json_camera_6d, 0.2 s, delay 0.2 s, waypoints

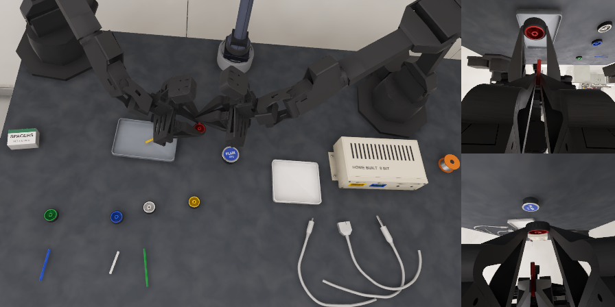R -72 -60 840, 69 34 63, 5 -90 43, 29. L -66 -77 785, -90 10 42, -11 89 -44, 4. Camera 844, 14 -41 -90
{"right": {"position": [-0.072, -0.060, 0.840], "rotation": [-0.719, 0.270, 0.640, 0.047, -0.900, 0.433], "gripper": 0.029}, "left": {"position": [-0.066, -0.077, 0.785], "rotation": [0.421, 0.441, 0.793, -0.111, 0.892, -0.438], "gripper": 0.004}}

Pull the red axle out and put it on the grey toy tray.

{"right": {"position": [-0.075, -0.057, 0.850], "rotation": [-0.704, 0.278, 0.654, 0.043, -0.902, 0.430], "gripper": 0.019}, "left": {"position": [-0.059, -0.085, 0.761], "rotation": [0.432, 0.437, 0.789, -0.127, 0.895, -0.426], "gripper": 0.000}}
